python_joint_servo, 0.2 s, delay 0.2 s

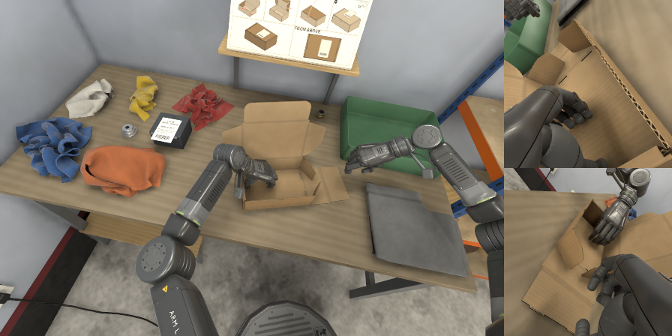R joints 78 48 -59 74 112 -77 -70, 571 -238 93, 13 13 -98, 4 99 14, 26, tips 16 17 107, 19 72 111, 5 44 80, -11 40 72, -21 39 65. L joints 78 25 -65 67 94 -71 -61, 599 82 19, 12 1 -99, 3 100 1, 57, tips 15 -11 125, 21 -82 125, 4 -83 125, -12 -83 121, -28 -85 109. Torso joints 196. Base. Camera 211 214 734, 54 -14 -83, -16 -99 6
right.servo_j([1.366, 0.842, -1.032, 1.296, 1.951, -1.348, -1.217])
right.gripper.move(0.026)
right.move_thumb(0.016, 0.017, 0.107)
right.move_index(0.019, 0.072, 0.111)
right.move_middle(0.005, 0.044, 0.080)
right.move_ring(-0.011, 0.040, 0.072)
right.move_little(-0.021, 0.039, 0.065)
left.servo_j([1.356, 0.444, -1.139, 1.169, 1.637, -1.240, -1.063])
left.gripper.move(0.057)
left.move_thumb(0.015, -0.011, 0.125)
left.move_index(0.021, -0.082, 0.125)
left.move_middle(0.004, -0.083, 0.125)
left.move_ring(-0.012, -0.083, 0.121)
left.move_little(-0.028, -0.085, 0.109)
torso.move(0.196)
base.move(0.000, 0.000, 0.000)

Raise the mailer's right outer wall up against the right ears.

right.servo_j([1.368, 0.840, -1.032, 1.293, 1.951, -1.350, -1.217])
right.gripper.move(0.037)
right.move_thumb(0.016, 0.017, 0.106)
right.move_index(0.023, 0.091, 0.114)
right.move_middle(0.005, 0.050, 0.091)
right.move_ring(-0.012, 0.044, 0.083)
right.move_little(-0.023, 0.043, 0.075)
left.servo_j([1.353, 0.438, -1.153, 1.165, 1.619, -1.233, -1.056])
left.gripper.move(0.060)
left.move_index(0.021, -0.090, 0.126)
